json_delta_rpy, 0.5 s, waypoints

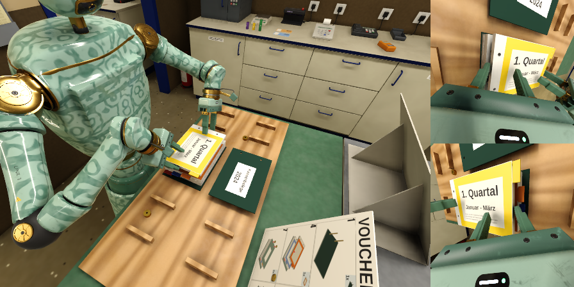R 410 -71 93, 30 46 -84, 17 -89 -43, 52. L 439 105 94, 16 -50 -85, -8 -87 49, 52. Base. Camera 702 -407 609, -29 63 -72, 90 43 2

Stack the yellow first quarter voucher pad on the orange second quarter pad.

{"right": {"position": {"x": -1.5, "y": 5.8, "z": -4.1}, "rotation": {"roll": 1.2, "pitch": 0.0, "yaw": 0.8}, "grip": 0.46}, "left": {"position": {"x": -1.5, "y": -5.7, "z": -3.6}, "rotation": {"roll": -1.5, "pitch": 0.3, "yaw": -0.1}, "grip": 0.45}, "base": {"forward": 0.0, "left": -0.1, "turn_left": 0.0}}
